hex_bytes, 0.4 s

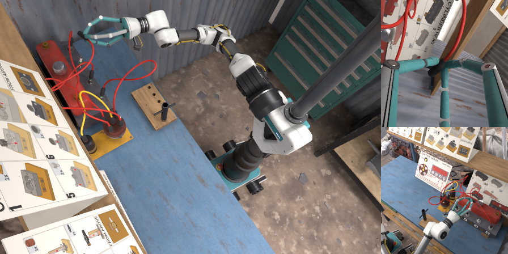R -270 841 696, -88 -12 -47, 7 -99 13, 9, tips 0 -18 198, 5 4 196, -7 5 197. Camera 1218, 12 91 39, 99 -13 0

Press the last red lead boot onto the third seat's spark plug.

6976BE7D28AD7B1B9AEB7800800800800800800800800800
